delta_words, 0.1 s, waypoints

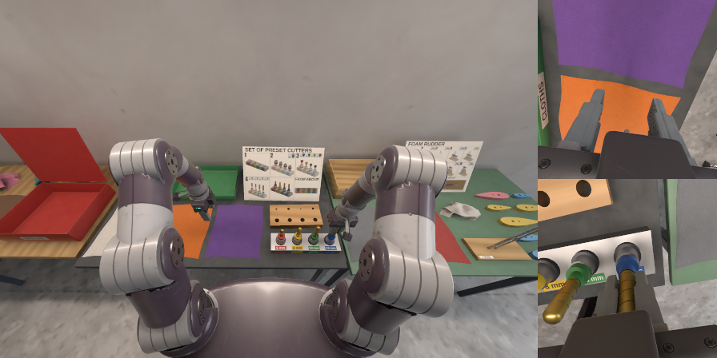R 274 695 339, 0 100 1, 100 0 -1, 19. L -258 669 409, 1 100 0, -1 0 -100, 52. Base. Head 0 48. Camera 838, 0 74 67, 100 0 0

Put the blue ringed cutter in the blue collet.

R down 6 tipaway 0 close 19 L left 1 ccw 1 E503499
